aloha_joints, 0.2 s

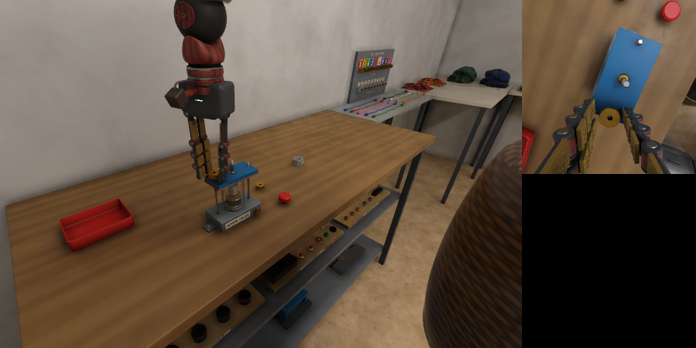R joints -36 28 33 82 0 36 88, 525 359 151, 1 0 -100, -78 -62 -1, 34. Torso joints 380. Camera 52 501 409, 77 -42 -49, -47 -88 1
[-0.628, 0.491, 0.578, 1.433, -0.003, 0.625, 1.531, 0.26, 0.380]

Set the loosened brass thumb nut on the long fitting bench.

[-0.630, 0.493, 0.577, 1.431, -0.006, 0.631, 1.585, 0.07, 0.380]
